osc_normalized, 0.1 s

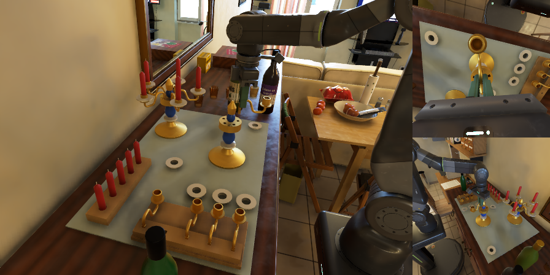R 464 -228 220, 0 0 -100, -30 96 0, 7. Base. Camera 408 521 563, 18 -82 -54, -97 -25 4

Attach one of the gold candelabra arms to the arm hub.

[0.000, 0.001, -0.014, 0.000, 0.000, 0.000, 0.99, 0.000, 0.000, 0.000]
